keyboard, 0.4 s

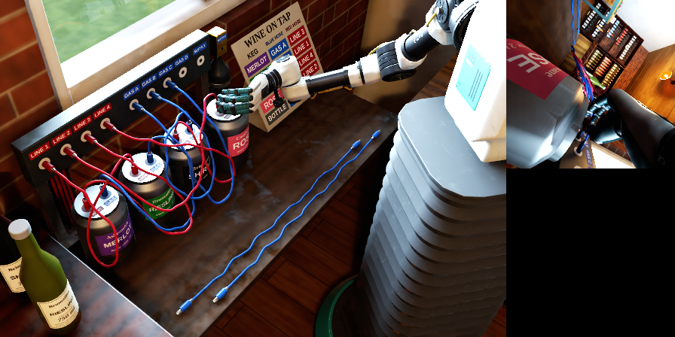R -79 961 1175, -99 5 -11, 11 -2 -99, 7, tips 15 37 124, 26 59 126, 4 59 127, -12 51 122, -28 52 110. Base. Camera 1187, 1 72 69, 100 -1 0

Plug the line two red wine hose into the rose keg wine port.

> r9 x7
